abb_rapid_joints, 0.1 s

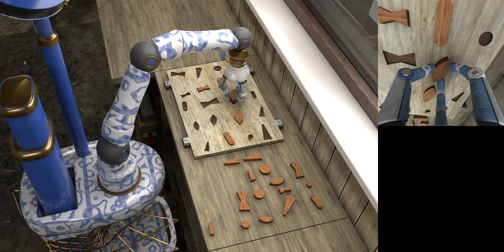R joints -37 26 -30 79 13 79 23, 531 139 843, 0 0 -100, 96 -28 0, 31, tips 0 -22 147, 21 12 147, -21 12 147. Torso joints 273. Base. Camera 90 -921 1943, 16 64 -75, 97 -25 0
MoveAbsJ [-36.9,25.6,-29.8,79.0,13.0,78.7,23.2], vmax, fine, tool0;
g_MoveTo 31.3;
Set_thumb [0.0,-21.7,146.8];
Set_index [21.2,12.5,147.2];
Set_middle [-21.2,12.3,147.2];
Set_torso [273.3];
Set_base [0.0,0.0,0.0];

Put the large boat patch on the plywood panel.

MoveAbsJ [-36.8,25.7,-29.6,79.4,12.9,78.2,22.6], vmax, fine, tool0;
g_MoveTo 16.8;
Set_thumb [0.0,-17.2,145.3];
Set_index [16.9,8.9,145.4];
Set_middle [-16.4,8.1,145.4];
Set_base [-0.1,0.1,0.0];
